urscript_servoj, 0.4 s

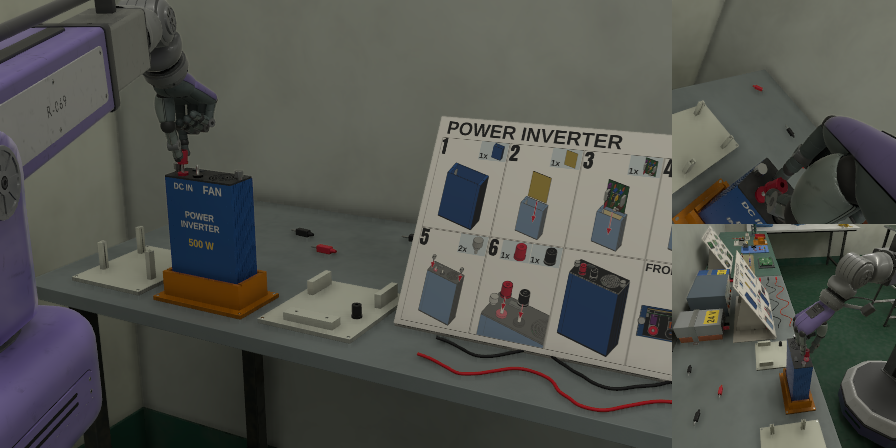R joints -2 96 122 -6 -59 10, 762 30 233, 0 0 -100, 99 -10 0, 0, tips 17 39 122, 16 63 122, 7 32 70, -8 29 64, -17 31 57. Torso joints 628. Base. Camera -546 -453 535, 94 18 -29, 18 -98 -2
servoj([-0.0435, 1.6773, 0.122, -0.1034, -1.0369, 0.1706])
rq_move(255)
set_thumb([0.017, 0.039, 0.122])
set_index([0.016, 0.063, 0.122])
set_middle([0.007, 0.032, 0.070])
set_ring([-0.008, 0.029, 0.064])
set_little([-0.017, 0.031, 0.057])
set_torso([0.628])
set_base([0.000, 0.000, 0.0000])

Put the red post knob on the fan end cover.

servoj([-0.0442, 1.6593, 0.121, -0.1051, -1.0190, 0.1738])
set_thumb([0.018, 0.051, 0.117])
set_index([0.017, 0.053, 0.120])
set_ring([-0.008, 0.029, 0.063])
